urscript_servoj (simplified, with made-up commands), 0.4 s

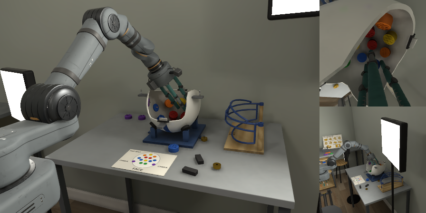R joints 9 -4 43 78 -46 46 -107, 760 -182 140, 36 -40 -84, 89 42 18, 47. Torso joints 671. Base. Camera -196 -488 437, 88 38 -29, 38 -92 -7
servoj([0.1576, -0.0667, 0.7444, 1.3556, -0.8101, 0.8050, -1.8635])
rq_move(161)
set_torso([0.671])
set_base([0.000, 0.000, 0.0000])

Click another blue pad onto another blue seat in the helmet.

servoj([0.1609, -0.0680, 0.7926, 1.3418, -0.8809, 0.8082, -1.9292])
rq_move(172)
set_base([0.000, 0.000, 0.0001])
